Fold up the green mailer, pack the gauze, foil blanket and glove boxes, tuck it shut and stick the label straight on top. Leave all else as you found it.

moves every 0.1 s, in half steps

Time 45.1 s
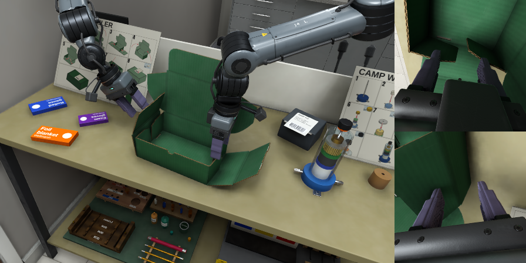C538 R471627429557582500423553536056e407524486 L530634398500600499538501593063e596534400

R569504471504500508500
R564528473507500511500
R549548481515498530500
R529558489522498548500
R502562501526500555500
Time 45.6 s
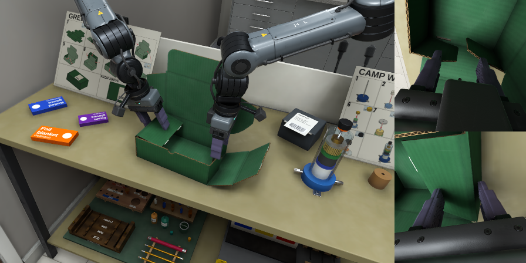C538 R483637423532594512412524541056e418530464 L529634398500600499538501593059e596534400

R486562510527500551500 L504518506
R481560525530498529500
R483550532532498506500e548524463
R487530525520500498500
R497512509507500498500
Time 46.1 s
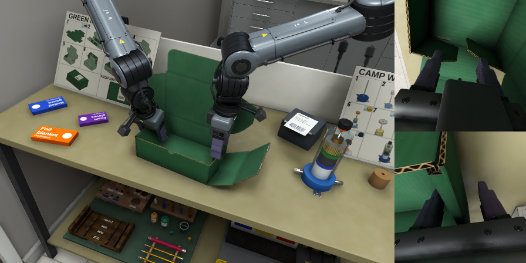C538 R479649428516593533410501543056e433536449 L529634398500600499538501593059e596534400

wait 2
R499500502500500500460
R499500502500500500460
R499500504500500500460
hold
R494500504501500503464
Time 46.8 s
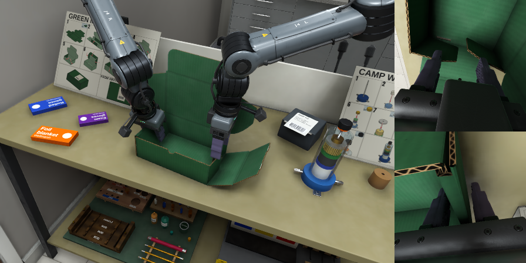C538 R481649427518593533409502542031e434536449 L530634398499600499538501593059e596534400

R487502508
hold
hold
hold
hold
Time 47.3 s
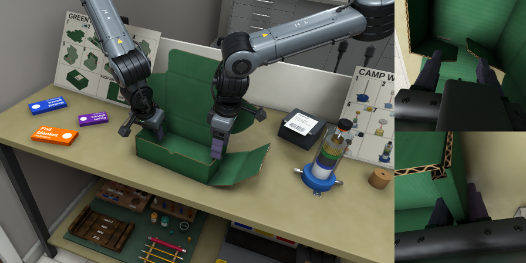C538 R481649427519593532409504542025e433536450 L530634398500600499538501593059e596534400

hold
hold
hold
R491504508509500518519
R491504508512500527500
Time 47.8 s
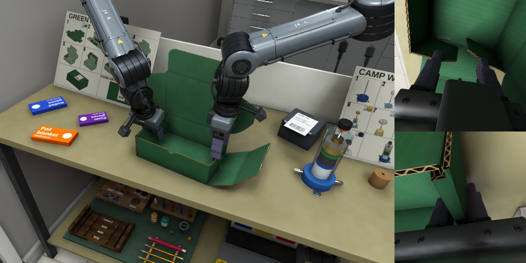C538 R480649427517593533409502542026e434536449 L530634398500600499538501593059e596534400

R491502508514500532500
R491504508516500533500
R499502502511498523500
hold
R497500503501500504500
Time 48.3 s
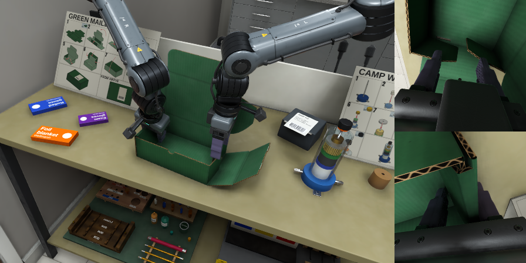C538 R479649428501591541411482542044e443537442 L529634398500600499538501593059e596534400

hold
hold
hold
hold
hold
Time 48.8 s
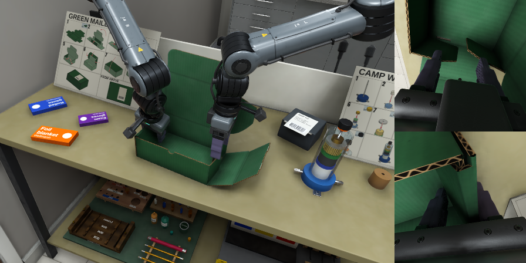C538 R479649428500591541411481542044e444537442 L529634398500600499538501593059e596534400

R499502504
hold
hold
R501502504
hold
R499502504502500501463
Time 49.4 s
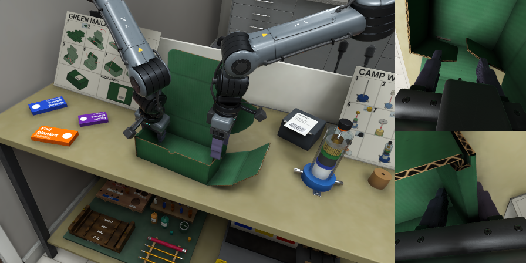C538 R479649428500591541411481542044e443537442 L529634398500600499538501593059e596534400

hold
R496500505500500500500
R496500505
R491502508
hold
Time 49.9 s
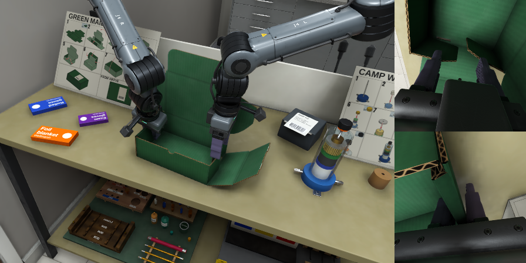C538 R478648429503592540411484542020e441537443 L529634399500600499538501593059e596534400

hold
hold
R504504501504498508500
R506504502501498503500
R506506500497498495500
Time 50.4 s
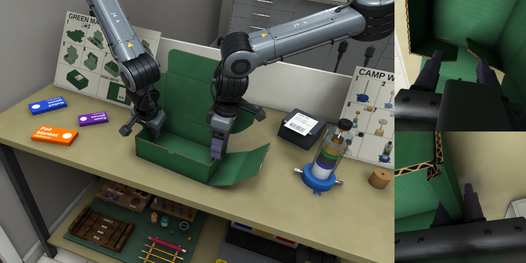C538 R478648429508592537410490543016e438536445 L529634399500600499538501593059e596534400

R506506500494498487500
R506506500494498485500
R504504501497500495500
R501504503500500500500
hold
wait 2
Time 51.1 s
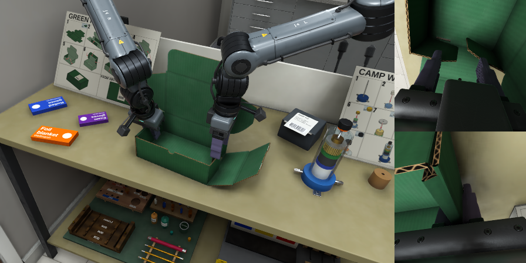C538 R479649428516593534409500542013e433536449 L529634399500600499538501593059e596534400

R503506503500500500507 L507480504503502499497
L509442503502506501500
R503510503 L524420491501526509500
R503514503 L542426481503550516500
R503516503 L556446477504562520500e602452490
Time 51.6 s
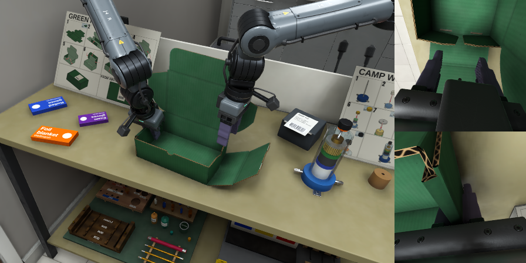C538 R479649428516593534409500542014e434537449 L535620397493600501555502583056e608525397

R503518503500500500507 L559466476503568522500e601464500
R504520506 L563482477503570522500e596476509
R504520508 L563492477505568523500e588480515
R506520508 L564500479504568525500e576486517
R507520511 L566508480504570525500e558490515
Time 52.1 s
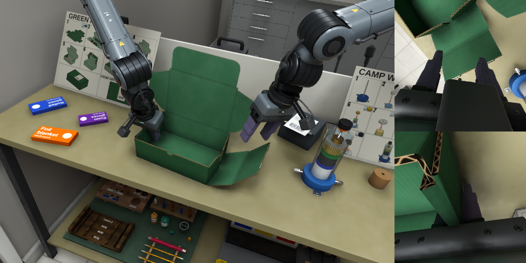C538 R479650428515594532409500542014e434537449 L551615390476596515592518534056e633518399

R507520511 L569516483503570522500
L570518481502570524500
L569522483502570524500
L562528485504566525500
R508520513 L538550494506548527500
